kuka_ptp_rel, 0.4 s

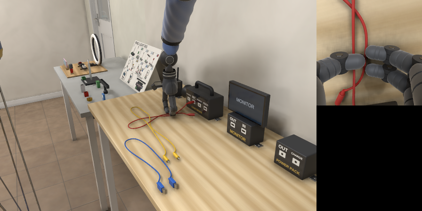R joints 72 55 -105 90 -60 -10 84, 700 -465 2, -1 0 -100, 78 63 0, 0, tips 0 -18 158, 15 4 160, -15 5 160. Torso joints 889. Base. Camera -352 -1015 558, 79 46 -40, 48 -87 -5

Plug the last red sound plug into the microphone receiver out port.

PTP_REL {A1 0.02, A2 0.05, A3 0.01, A4 0.03, A5 -0.02, A6 0.01, A7 -0.02}
SET_thumb({thumb_x 0.0, thumb_y 10.0, thumb_z -4.3})
SET_index({index_x 0.0, index_y -7.8, index_z -5.1})
SET_middle({middle_x 0.0, middle_y -9.0, middle_z -3.3})
